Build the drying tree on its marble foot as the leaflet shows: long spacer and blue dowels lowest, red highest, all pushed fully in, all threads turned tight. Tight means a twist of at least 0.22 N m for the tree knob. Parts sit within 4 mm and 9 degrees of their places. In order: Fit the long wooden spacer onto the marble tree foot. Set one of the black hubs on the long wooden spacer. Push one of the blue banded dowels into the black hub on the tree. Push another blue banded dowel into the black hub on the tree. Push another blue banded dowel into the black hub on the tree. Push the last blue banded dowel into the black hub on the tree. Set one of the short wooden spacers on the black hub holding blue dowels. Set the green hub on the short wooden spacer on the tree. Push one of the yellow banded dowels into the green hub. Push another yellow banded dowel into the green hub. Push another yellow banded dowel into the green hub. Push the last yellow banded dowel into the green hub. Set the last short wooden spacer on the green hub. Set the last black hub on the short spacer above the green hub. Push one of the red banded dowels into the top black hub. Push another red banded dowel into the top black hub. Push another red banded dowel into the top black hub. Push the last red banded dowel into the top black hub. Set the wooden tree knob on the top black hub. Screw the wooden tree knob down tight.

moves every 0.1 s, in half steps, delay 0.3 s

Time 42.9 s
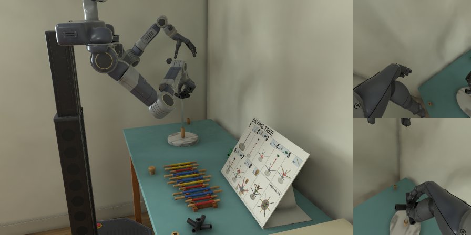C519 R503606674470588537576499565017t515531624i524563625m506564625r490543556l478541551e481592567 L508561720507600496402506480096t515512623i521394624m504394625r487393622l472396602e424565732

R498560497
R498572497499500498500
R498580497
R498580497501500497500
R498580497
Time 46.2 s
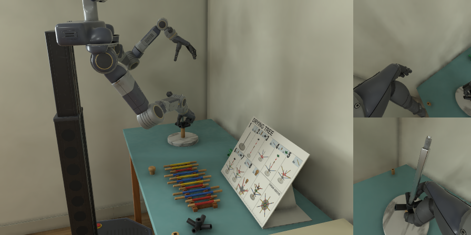C519 R503650674472589536576497565044t515518624i523581625m506575625r490541564l478540557e468603564 L508567720505600495401504483096t515512623i521394624m504394625r487393622l472396602e423569730

R593494483494490487500i500496500l501499501 L500596507491518508500e488538479
R597504483493488485500 L501598509491518508500e495534480
R595510475495488484500 L499596510492518510500
R588510460495488484500 L500596507492518510500
R567506436496486482500 L499594505492518510500
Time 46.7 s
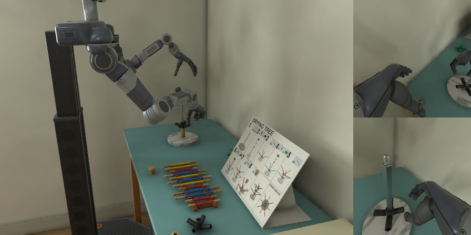C519 R519643669476592532572494569041t515519625i524575625m506575625r490540566l478539559e477597564 L508592723496599487400496498096t515512623i521394624m504394625r487393622l472396602e419581725

R544500415496484482500e504500456 L499594505492516510500
R515496402497484483500 L499594505491516508500
R492492397497482483500 L499594505491516508500
R474490399497480483500 L500590507492514507500e531498493
R466488401496480486500 L500582507494514506500
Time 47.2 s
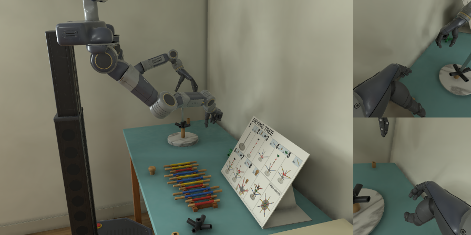C519 R541646655487596525561488579041t515519625i524575625m506575625r490540566l479539560e482591562 L508619726483597480402486516096t515512623i521394624m504394625r487393622l472396602e420587720

R458488404497478488500 L499568505496510505500
R454488404498476489500e446522439 L498554504498506504500
R452488405499476491500e447516443 L498530501
R452488405498474492500 L499508498500502500500
R450490406498472492500
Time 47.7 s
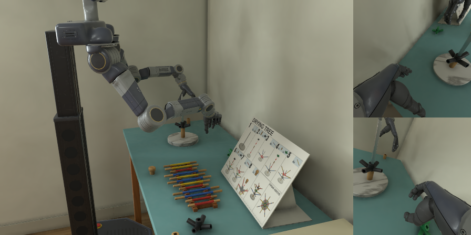C519 R536643628498598521543482588041t515519625i524575625m506575625r490540566l479539560e470600542 L508643727474593475406482530096t515512623i521394624m504394625r487393622l472396602e428588718

R448492407497472495500
R447496408496470498500
R447498408496470498500
R447502408497470499500e469494468
R449510409496470500500
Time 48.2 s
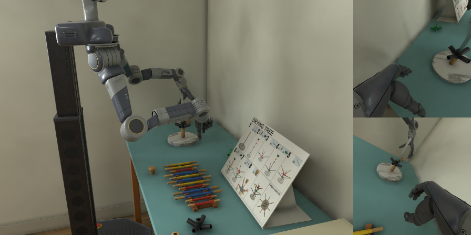C519 R523640603502598520519480596041t515519625i524575625m506575625r490540566l479539560e454605529 L508647728472593475407481532096t515512623i521394624m504394625r487393622l472396602e430587717

R452526410493470500500
R455542418493472500500
R467560438494474501500
R481574458494476501500
R490574476494482501500
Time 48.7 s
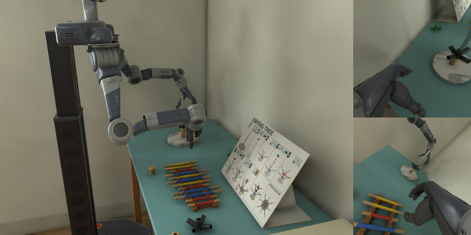C519 R510643579500598517492483598041t515519625i524575625m506575625r490540566l479539560e443604522 L508647728473593475407481532096t515512623i521394624m504394625r487393622l472396602e430587717

R494560490496488500500
R496534498e515496498
R497510499498498501500e509494495
R499500498
hold
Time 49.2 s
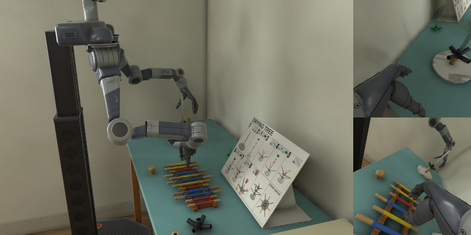C519 R505659568497599513475486596041t515519625i524575625m506575625r490540566l479539560e444604522 L508647728473593475407481532096t515512623i521394624m504394625r487393622l472396602e430587717

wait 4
L499498498
R498500501
hold
L500498500
R497498499
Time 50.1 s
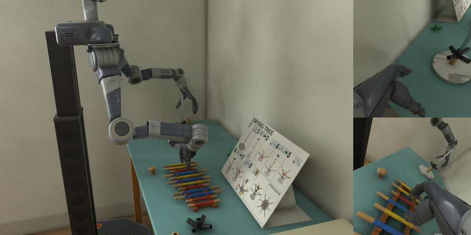C519 R505662568496599512473487595041t515519625i524575625m506575625r490540566l479539560e445604521 L508647728472593475407481532096t515512623i521394624m504394625r487393622l472396602e430587717

Rt500504500i500496500m500496500
Rt500511500i500489500m500489500
Rt500505499i500498500m500498500r500500499l500500499
Rt500502500i500497500m500498500r500501500l500501500
Rt500501500i500498500m500499500
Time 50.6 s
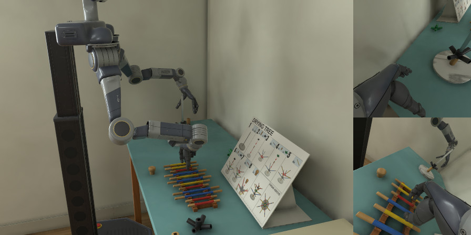C519 R505662568496599512473487595039t515519625i524574625m506574625r490540566l479539560e445604521 L508647728473593475407481532096t515512623i521394624m504394625r487393622l472396602e431587717

Rt501506499i499495499m500495499r500500499l501500500
Rt500503500i500496500m500497500r500499500
Rt500502500i500498500m500499500
Rt500505499i500497500m500498500r500500499l500500499
Rt500501500i500499500m500499500r500501500l500500501
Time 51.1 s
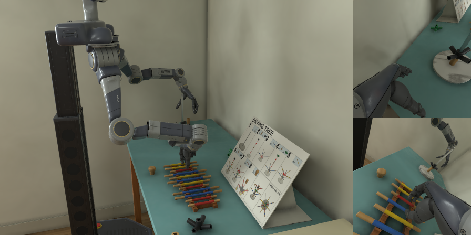C519 R505662568496599512473487595026t515526625i524567626m506568625r490541566l479540559e445604521 L508647728473593475407481532096t515512623i521394624m504394625r487393622l472396602e431587717

Rt500504499i500497499m500498499r500501499l500500499
Rt500499500i500499500m501500500r500500501l500500501
Ri500501500m500499500
Rt500498501m500500501
hold
R497502499
R497518499
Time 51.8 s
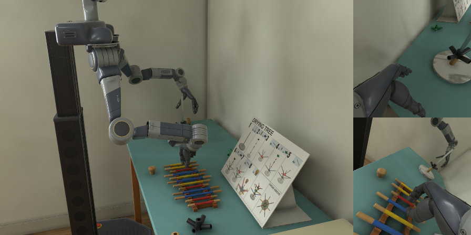C519 R505662568496599512473487595016t515532624i524561625m507564625r490540566l479539559e445604521 L508647728473593475407481532096t515512623i521394624m504394625r487393622l472396602e431587717

R497534499499502498500
R497536499
R497532499
R497528499
R497522499
R500512500
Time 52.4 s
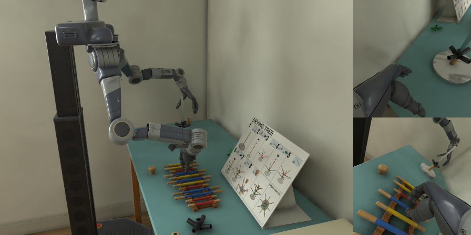C519 R505668568497599512474488596018t515530624i524563625m506564625r490540566l479539560e445605523 L508647728473593475407481532096t515512623i521394624m504394625r487393622l472396602e431587717

hold
hold
hold
Rt500505500i500496500m500495500
hold
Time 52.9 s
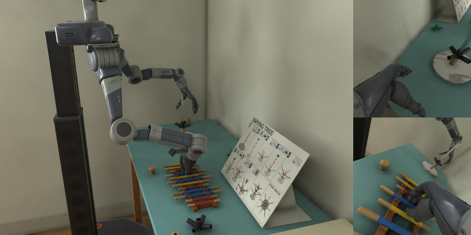C519 R505672569497599512474488596017t515531624i524563625m506563625r490540566l479539560e446605524 L508647728473593475407481532096t515512623i521394624m504394625r487393622l472396602e431587717

Rt500505500i500496500m500495500
Rt500505500i500495500m500495500
Rt500501500m500499500
Ri500499500m500499500
Rt500506498i499499499m500497498r500500499l500500499
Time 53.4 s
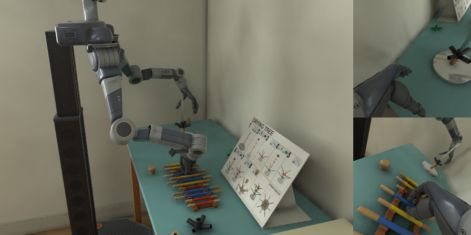C519 R505673568497599512474488596009t515535625i524559625m506559625r490540566l479539560e446605524 L508647728472593475407481532096t515512623i521394624m504394625r487393622l472396602e431587717

Rt501511497i499497499m500495498r500500497l501500497
R497496499t501511497i499496499
R497488499r500500497l501501497
R497476499i499495498m499494498r500500497l501500497
R499464498r500500497l500500498
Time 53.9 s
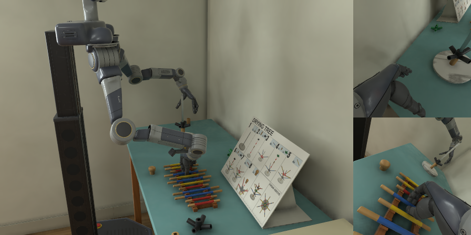C519 R505672568497599512474488596006t515536625i524558625m507557625r490540565l479539559e446605524 L508647728473593475407481532096t515512623i521394624m504394625r487393622l472396602e431587717

R499458498r500500497l500500498
R497456499e499492487
R497466499m500496498r500501497l500501498
hold
hold
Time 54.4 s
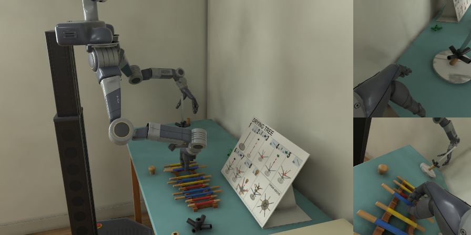C519 R505665568497599512474488596005t516537625i523557625m506557626r490540560l479539554e444605523 L508647728473593475407481532096t515512623i521394624m504394625r487393622l472396602e431587717

Rt500510497m500495498r500501498l500501499
hold
hold
R510478524502502499500i500496499r499502499l500501499
R524460551501504497500
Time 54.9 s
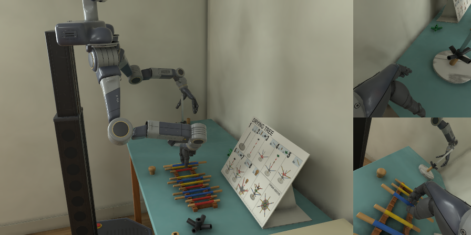C519 R505661568497599512474488596005t515537625i523557625m506557626r490541557l478541552e444604521 L508647728473593475407481532096t515512623i521394624m504394625r487393622l472396602e431587717

R532458572500508493500
R536462583504512491500
R540464588505514490500
R541464587504516488500e535496516
R542464584503518486500
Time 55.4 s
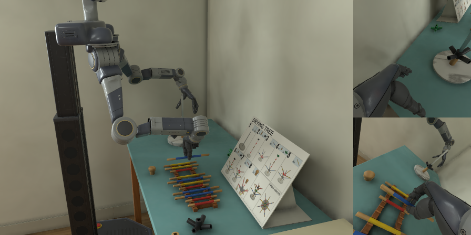C519 R510655578500599512477488596005t515537625i524557625m507557626r490543556l478542551e448604523 L508647728473593475407481532096t515512623i521394624m504394625r487393622l472396602e431587717

R542464584503518486500
R543462586504518488500
R545462585504518488500
R546464584505518485500
R545466585505518485500
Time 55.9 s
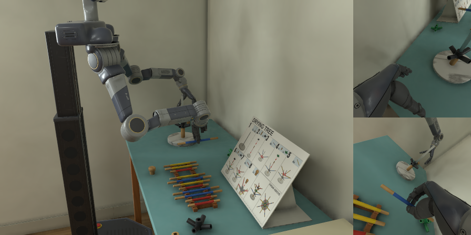C519 R520646600510598514488487598005t515537625i524557625m507557626r490543556l478542551e457603529 L508647728473593475407481532096t515512623i521394624m504394625r487393622l472396602e430587717

R541468587505518485500e548480536
R536472590505518485500
R531480593503518486500
R524490598504516488500
R514504597504516488500
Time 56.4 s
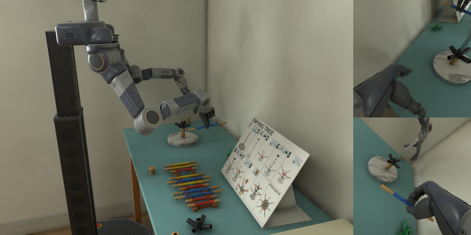C519 R533637624524596515503484599005t515537625i524557625m507557626r490543556l478542551e470599538 L508647728473593475407481532096t515512623i521394624m504394625r487393622l472396602e430587717

R505512593504514488500
R494522579503512489500
R489528558502510492500
R483532534501506495500
R482530513
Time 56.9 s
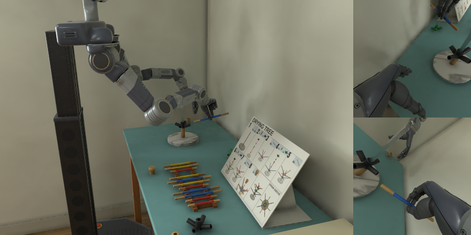C519 R540635654536592514517479596005t515537625i524557625m507557626r490543556l478542551e478596555 L508647728473593475407481532096t515512623i521394624m504394625r487393622l472396602e430587717

R488518503
Rt501510496m499495497 L498498497
R498500497
hold
hold
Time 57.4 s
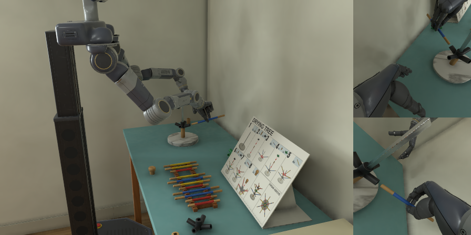C519 R537642663541591512520478595005t515537625i524557625m507557626r490543556l478542551e476598563 L508647728473593475407481532096t515512623i521394624m504394625r487393622l472396602e430587717

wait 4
R498498497
hold
hold
hold
R493500497502500503500
R489502497504500507500
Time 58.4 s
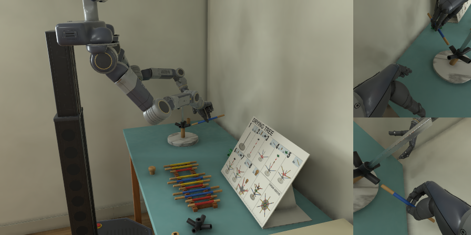C519 R537642663541591512520478595005t516537624i524557625m506557625r490543556l478542551e475598563 L508647728473593475407481532096t515512623i521394624m504394625r487393622l472396602e430587717

hold
hold
R497498499
hold
Rt501509497i499495498m500496498
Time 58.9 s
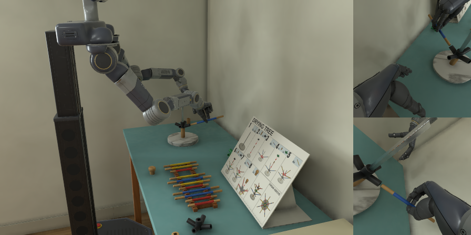C519 R536642663538592514521477595005t516537624i524557625m506557625r490543556l478542551e475598562 L508647728473593475407481532096t515512623i521394624m504394625r487393622l472396602e430587717

R498498497
hold
hold
R495500499498498501500
R493502500
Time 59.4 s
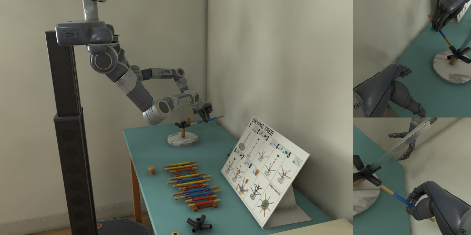C519 R536642663538592514521477595005t516536624i524557625m506557625r490543556l478542551e475598562 L508647728473593475407481532096t515512623i521394624m504394625r487393622l472396602e430587717

R493502500
R493500500
R493498500
R495500499
R495500499
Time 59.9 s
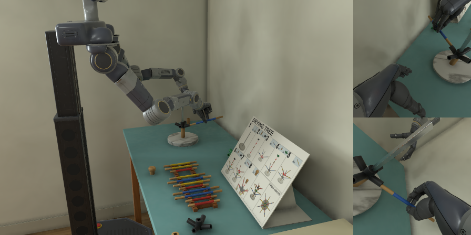C519 R535643663537592513520478595005t516536624i524557625m506557625r490543556l478542551e475598562 L508647728473593475407481532096t515512623i521394624m504394625r487393622l472396602e430587717

hold
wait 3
R501498497
R504496495
hold
hold
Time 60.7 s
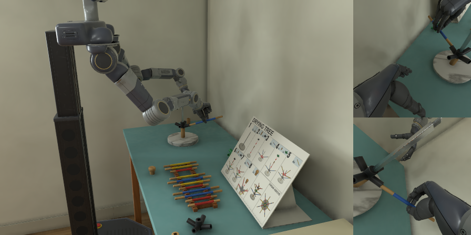C519 R534643663537592514520478595005t515536624i524557625m506557625r490543556l478542551e475599562 L508647728473593475407481532096t515512623i521394624m504394625r487393622l472396602e430587717

hold
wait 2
R499498494503508498500
R499496491504514495500
Re493506500
hold
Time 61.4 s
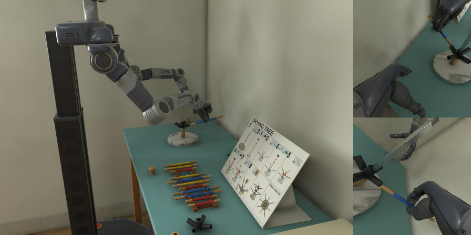C519 R535643663537592514520478595006t515536624i524557625m506557625r490543556l478542551e475598562 L508647728473593475407481532096t515512623i521394624m504394625r487393622l472396602e430587717

hold
hold
hold
hold
R495498499
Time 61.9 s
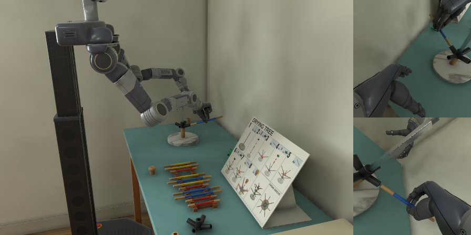C519 R535643662540591513526476594006t515536624i524557625m506557625r490543556l478542551e473600562 L508647728473593475407481532096t515512623i521394624m504394625r487393622l472396602e430587717

R493500500
R493502500
R494502501
R493500500
R495500499
hold
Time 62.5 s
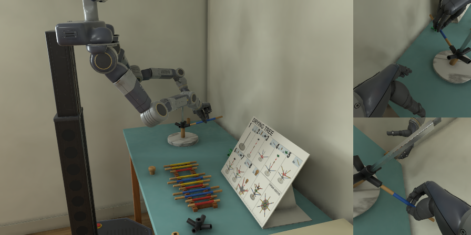C519 R535643662540591513526476594006t515536624i524557625m506557625r490543556l478542551e472600562 L508647728473593475407481532096t515512623i521394624m504394625r487393622l472396602e430587717

hold
R496498498
hold
hold
hold
R495500499
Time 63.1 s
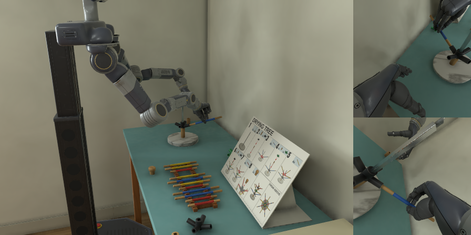C519 R534643663540591513526476594006t515536624i524557625m506557625r490543556l478542551e472601562 L508647728473593475407481532096t515512623i521394624m504394625r487393622l472396602e430587717

R491500501499500498500
R488502503
R485504502
R483504503
R484502505
R486504504
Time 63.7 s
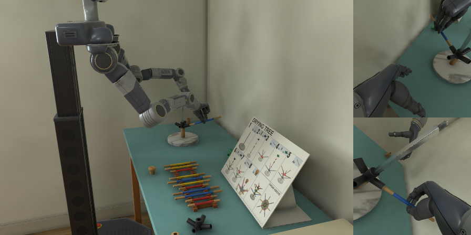C519 R532644663540591512525476594006t515536624i524557625m506557625r490543556l478542551e471601562 L508647728473593475407481532096t515512623i521394624m504394625r487393622l472396602e430587717

R485504502
R487502501
R488502500
R491502501
hold
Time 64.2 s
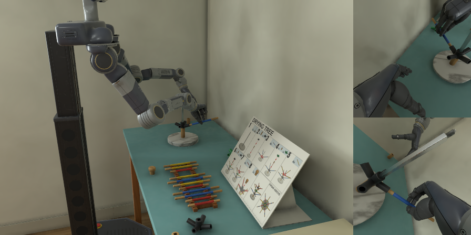C519 R529645665540591512525476594006t515536624i524557625m506557625r490543556l478542551e469603563 L508647728473593475407481532096t515512623i521394624m504394625r487393622l472396602e430587717

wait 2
Rt501505499i499497499m500498500
Rt501500500i500500501m500499500
Rt500499500i500502500m500501500
Rt500498500i500503500m500503500
Rt500497499i500504499m500504499
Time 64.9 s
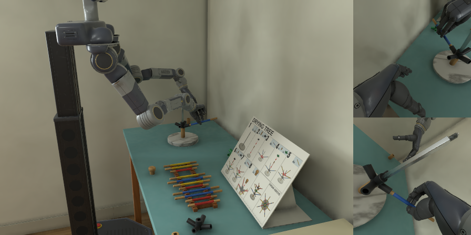C519 R527646665541591512526476594006t515536624i524557625m506557625r490543556l478542551e468604563 L508647728472593475407481532096t515512623i521394624m504394625r487393622l472396602e430587717

Rt500497500m500504500
Rt500497500i500503500m500503500r500499502l500500502
Rr500498506l501498505
R498484492m500501500r500499504l501496505
R497458483r501497504l501498505
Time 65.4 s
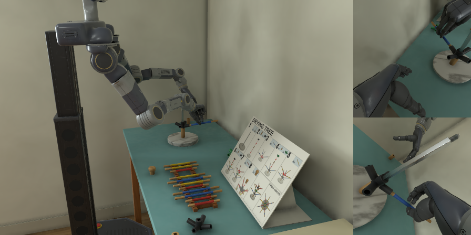C519 R527646665540591512525476594014t515532624i524561625m506561625r490543556l478542551e468604563 L508647728473593475407481532096t515512623i521394624m504394625r487393622l472396602e430587717

R495450461500498500500r500498504l500500503
R492466430499494503500l500500503
R492490406499490505500r500500502
R493508399497488507500r500500502e472508431
R493518396497488507500r500501501
